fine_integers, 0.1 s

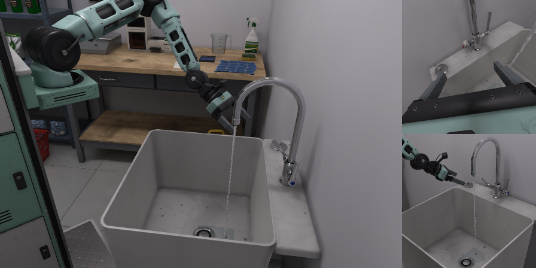R 709 -456 999, 29 -78 -56, -94 -35 0, 110. Camera 14 -1095 1487, 55 67 -50, 79 -62 3
70933,-45646,99872,19533,-13625,10413,11000

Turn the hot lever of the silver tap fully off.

70998,-45840,99836,19474,-13586,10480,7000
